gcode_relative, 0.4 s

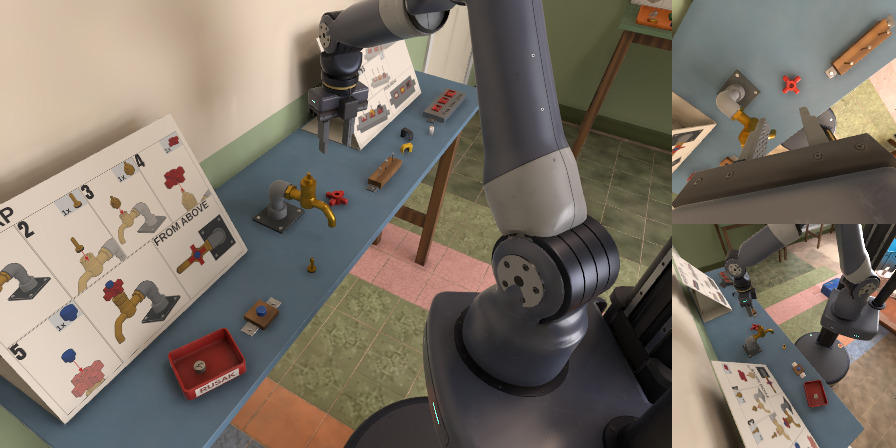R 318 -436 172, 0 0 -100, -84 -54 0, 46. Camera 352 394 686, -4 -75 -66, -100 1 6

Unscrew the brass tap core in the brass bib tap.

G91 G1 X42.0 Y63.4 Z3.7 A0.1 B0.0 C-35.8 S45.7
